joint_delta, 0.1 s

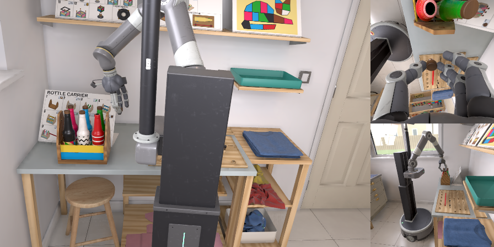R joints -26 28 32 110 -54 66 58, 412 350 300, 17 -20 -97, 98 8 16, 21, tips 0 -25 177, 30 33 178, 0 19 180, -30 33 178. Torso joints 845. Base. Camera -971 51 814, 92 -2 -38, 1 -100 9

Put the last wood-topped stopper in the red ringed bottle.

R456529507438478538449485t500512497i500500500m500483494r500500500 B500500500
